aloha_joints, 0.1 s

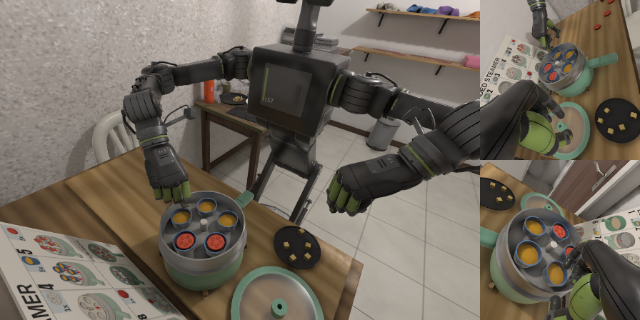R joints 82 26 -79 79 96 -61 -24, 546 -19 980, 1 0 -100, 29 96 1, 28, tips 16 17 106, 16 76 108, 6 44 74, -10 40 66, -22 39 59. L joints 92 82 -77 110 114 -71 -31, 407 311 1068, 1 0 -100, -50 86 -1, 9, tips 15 -29 124, 15 -64 125, 6 -43 75, -10 -40 66, -21 -39 59. Torso joints 425. Base. Camera 772 302 1378, -67 -45 -59, -60 80 8
[1.608, 1.424, -1.343, 1.924, 1.991, -1.244, -0.548, 0.09, 0.015, -0.029, 0.124, 0.015, -0.064, 0.125, 0.006, -0.043, 0.075, -0.010, -0.040, 0.066, -0.021, -0.039, 0.059, 1.435, 0.461, -1.379, 1.387, 1.672, -1.068, -0.425, 0.29, 0.016, 0.017, 0.106, 0.016, 0.076, 0.108, 0.006, 0.044, 0.074, -0.010, 0.040, 0.066, -0.022, 0.039, 0.059, 0.425, 0.000, 0.000, 0.000]

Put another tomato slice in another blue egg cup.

[1.608, 1.425, -1.343, 1.922, 1.992, -1.246, -0.550, 0.09, 0.015, -0.030, 0.124, 0.015, -0.064, 0.126, 0.006, -0.043, 0.075, -0.010, -0.040, 0.067, -0.022, -0.039, 0.059, 1.416, 0.629, -1.371, 1.577, 1.662, -1.070, -0.369, 0.29, 0.016, 0.017, 0.107, 0.016, 0.077, 0.107, 0.006, 0.044, 0.074, -0.010, 0.040, 0.066, -0.021, 0.039, 0.059, 0.425, 0.000, 0.000, 0.001]
